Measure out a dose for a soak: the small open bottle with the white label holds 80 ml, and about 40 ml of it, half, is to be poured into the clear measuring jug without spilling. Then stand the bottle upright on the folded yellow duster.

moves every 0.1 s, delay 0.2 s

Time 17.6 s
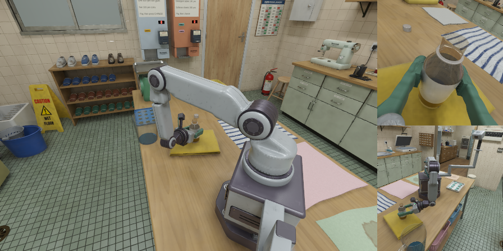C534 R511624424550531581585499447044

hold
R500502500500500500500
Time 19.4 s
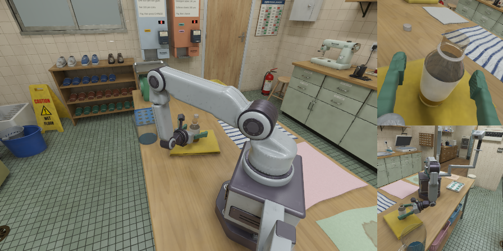C534 R510624423550531581585500447100

R482476471
R483468472
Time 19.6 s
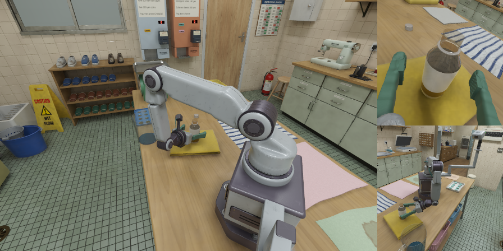C534 R507622418550531581585500447100

R485463476
R488461481
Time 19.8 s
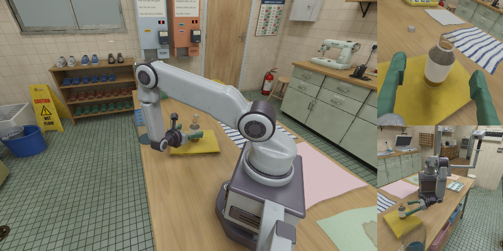C534 R504616412550531581585500447100

R491465486
R495475492
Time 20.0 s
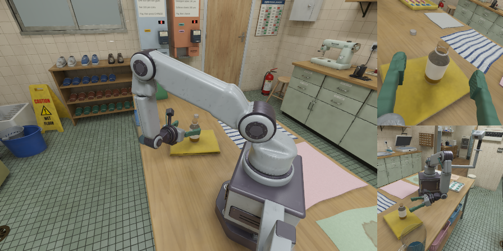C534 R500608407550531581585500447100

R498486497
R499494499
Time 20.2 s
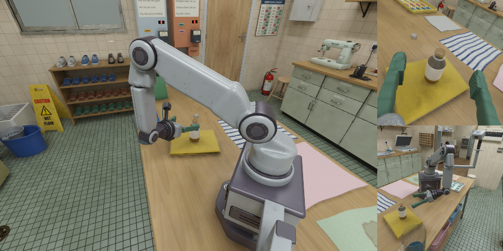C534 R499601404550532581585500447100

hold
hold
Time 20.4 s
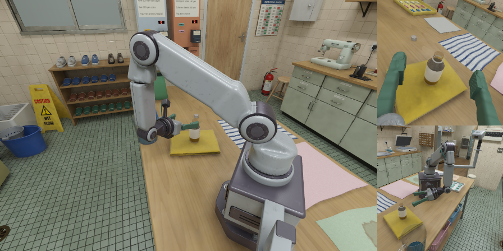C534 R499598404550531581585500447100

hold
hold
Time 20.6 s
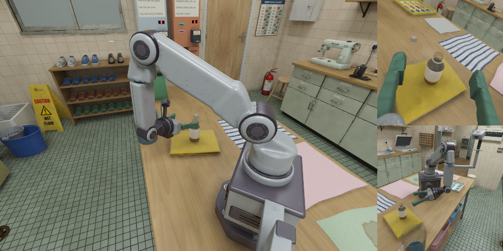C534 R498598403550531581585500447100

hold
hold
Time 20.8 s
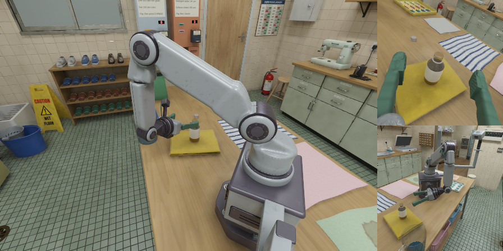C534 R498598403550531581585500447100

hold
hold
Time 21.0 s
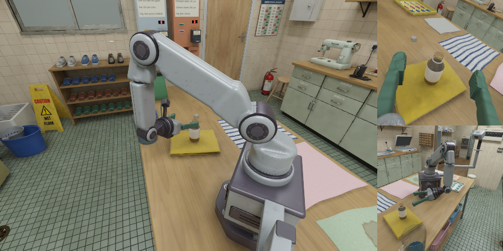C534 R498598404550531581585500447100

hold
hold
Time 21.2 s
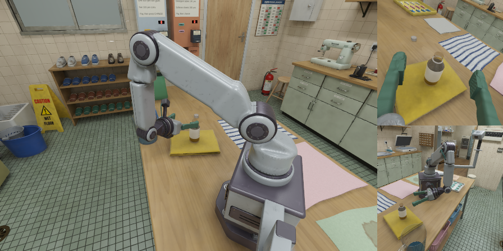C534 R498598404550531581585500447100

hold
hold
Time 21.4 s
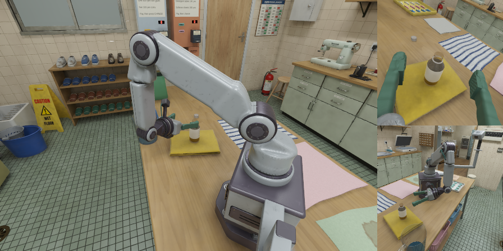C534 R498598404550531581585500447100

hold
hold
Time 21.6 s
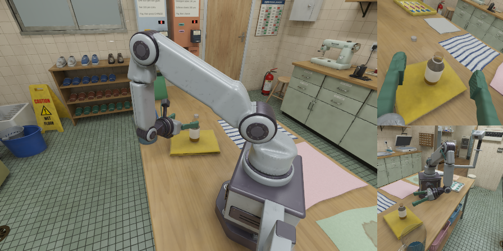C534 R498598404550531581585500447100

hold
hold
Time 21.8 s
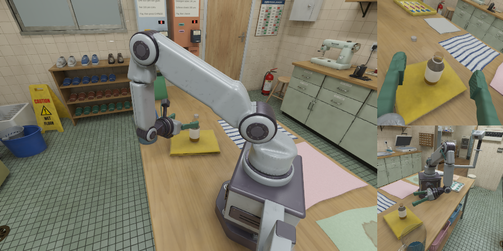C534 R498598404550531581585500447100

done
